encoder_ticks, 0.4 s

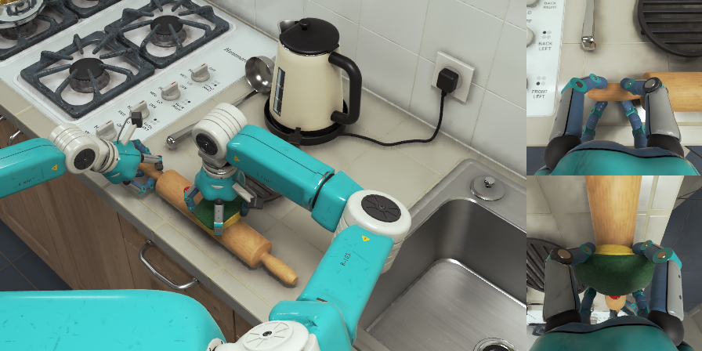R joints 62 41 -55 88 -110 90 145, 520 -187 975, 9 6 -99, 1 100 6, 69, tips 0 -42 124, 41 0 123, 0 40 123, -40 0 123. L joints 77 12 -79 44 -98 34 -43, 657 -43 944, 47 -48 -74, -13 -87 47, 31, tips 0 21 122, 22 0 123, 0 -24 123, -21 0 122. Torso joints 523. Camera -344 -261 1964, 69 0 -72, -1 -100 -1
2758,2516,1426,3055,801,3077,3696,69,0,-42,124,41,0,123,0,40,123,-40,0,123,2922,2180,1153,2544,928,2433,1562,31,0,21,122,22,0,123,0,-24,123,-21,0,122,523

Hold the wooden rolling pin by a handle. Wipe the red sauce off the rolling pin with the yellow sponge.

2779,2480,1419,2999,796,3070,3680,54,0,-36,123,35,0,123,0,35,123,-35,0,123,2922,2180,1154,2542,929,2433,1561,17,0,15,119,9,3,117,1,-13,118,-10,3,117,523
